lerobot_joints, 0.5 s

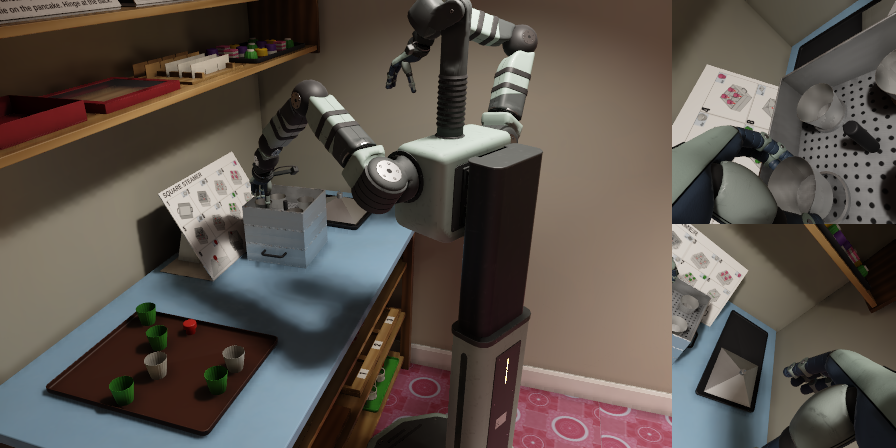R joints 170 39 64 108 83 -32 -27, 401 -204 517, -1 0 -100, 100 0 -1, 81, tips 13 -10 103, 18 89 104, 3 90 105, -11 90 102. L joints 126 -4 -3 84 -12 -5 -9, 636 152 186, 1 0 -100, -96 28 -1, 49, tips 12 -9 104, 20 -70 105, 5 -70 105, -9 -34 56. Torso joints 777. Base. Camera -771 1059 863, 69 -59 -42, -66 -75 -3
{"right_j1.pos": 169.9, "right_j2.pos": 38.8, "right_j3.pos": 63.8, "right_j4.pos": 107.5, "right_j5.pos": 83.1, "right_j6.pos": -32.0, "right_j7.pos": -26.9, "right_grip.pos": 100, "right_thumb_x.pos": 12.5, "right_thumb_y.pos": -10.4, "right_thumb_z.pos": 103.3, "right_index_x.pos": 17.7, "right_index_y.pos": 89.0, "right_index_z.pos": 104.3, "right_middle_x.pos": 3.3, "right_middle_y.pos": 89.6, "right_middle_z.pos": 105.3, "right_ring_x.pos": -10.5, "right_ring_y.pos": 89.9, "right_ring_z.pos": 102.2, "left_j1.pos": 126.3, "left_j2.pos": -3.5, "left_j3.pos": -2.8, "left_j4.pos": 84.2, "left_j5.pos": -12.5, "left_j6.pos": -4.9, "left_j7.pos": -8.6, "left_grip.pos": 60, "left_thumb_x.pos": 12.1, "left_thumb_y.pos": -8.6, "left_thumb_z.pos": 104.5, "left_index_x.pos": 20.0, "left_index_y.pos": -69.9, "left_index_z.pos": 105.3, "left_middle_x.pos": 5.4, "left_middle_y.pos": -69.9, "left_middle_z.pos": 105.3, "left_ring_x.pos": -8.6, "left_ring_y.pos": -34.1, "left_ring_z.pos": 55.8, "t1.pos": 777.5, "forward.pos": 0.0, "left.pos": 0.0, "turn_left.pos": 0.0}

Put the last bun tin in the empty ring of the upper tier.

{"right_j1.pos": 169.8, "right_j2.pos": 38.8, "right_j3.pos": 63.8, "right_j4.pos": 107.5, "right_j5.pos": 83.1, "right_j6.pos": -32.0, "right_j7.pos": -26.9, "right_grip.pos": 100, "right_thumb_x.pos": 12.5, "right_thumb_y.pos": -10.3, "right_thumb_z.pos": 103.3, "right_index_x.pos": 17.8, "right_index_y.pos": 89.0, "right_index_z.pos": 104.3, "right_middle_x.pos": 3.3, "right_middle_y.pos": 89.6, "right_middle_z.pos": 105.3, "right_ring_x.pos": -10.6, "right_ring_y.pos": 89.9, "right_ring_z.pos": 102.2, "left_j1.pos": 124.5, "left_j2.pos": -3.8, "left_j3.pos": -2.7, "left_j4.pos": 83.5, "left_j5.pos": -12.4, "left_j6.pos": -3.9, "left_j7.pos": -8.9, "left_grip.pos": 58, "left_thumb_x.pos": 13.1, "left_thumb_y.pos": -10.6, "left_thumb_z.pos": 104.5, "left_index_x.pos": 20.0, "left_index_y.pos": -69.9, "left_index_z.pos": 105.3, "left_middle_x.pos": 5.4, "left_middle_y.pos": -68.8, "left_middle_z.pos": 105.2, "left_ring_x.pos": -8.6, "left_ring_y.pos": -34.1, "left_ring_z.pos": 56.1, "t1.pos": 777.5, "forward.pos": 0.0, "left.pos": 0.0, "turn_left.pos": 0.0}
